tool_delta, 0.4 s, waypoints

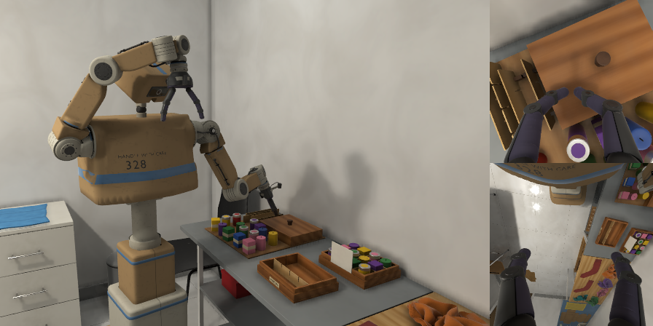R -210 132 1392, 8 99 -11, 80 0 61, 126, tips 0 -74 146, 0 74 147. L 165 680 1996, 40 91 8, 19 1 -98, 7, tips 0 12 146, 0 -12 147. Base. Camera 781, 0 21 98, 100 -1 0

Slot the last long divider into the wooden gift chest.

R501500500 L462350500516500463501t500500500i500500500 B500500500
